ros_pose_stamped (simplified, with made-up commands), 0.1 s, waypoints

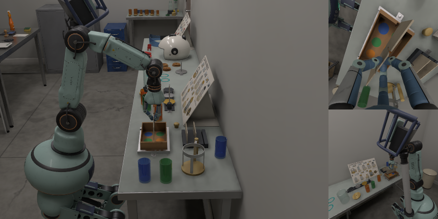R 362 -26 133, -3 5 -100, 100 -8 -3, 0, tips 0 -10 146, 5 4 145, -5 3 146. Base. Camera 291 -1430 878, 8 89 -45, 100 -9 -1
pose: {position: {x: 0.3624, y: -0.0263, z: 0.1332}, orientation: {x: -0.733, y: -0.679, z: -0.007, w: 0.027}}
gripper: {position: 0.0000}
thumb: {thumb_x: 0.0000, thumb_y: -0.0098, thumb_z: 0.1457}
index: {index_x: 0.0052, index_y: 0.0035, index_z: 0.1453}
middle: {middle_x: -0.0054, middle_y: 0.0035, middle_z: 0.1455}
base: {forward: 0.0000, left: 0.0000, turn_left: 0.000}

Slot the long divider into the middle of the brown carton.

pose: {position: {x: 0.3611, y: -0.0268, z: 0.1268}, orientation: {x: -0.732, y: -0.681, z: -0.007, w: 0.026}}
gripper: {position: 0.0136}
thumb: {thumb_x: 0.0000, thumb_y: 0.0082, thumb_z: 0.1349}
index: {index_x: -0.0155, index_y: -0.0088, index_z: 0.1283}
middle: {middle_x: 0.0163, middle_y: -0.0097, middle_z: 0.1281}
base: {forward: 0.0002, left: -0.0004, turn_left: 0.000}
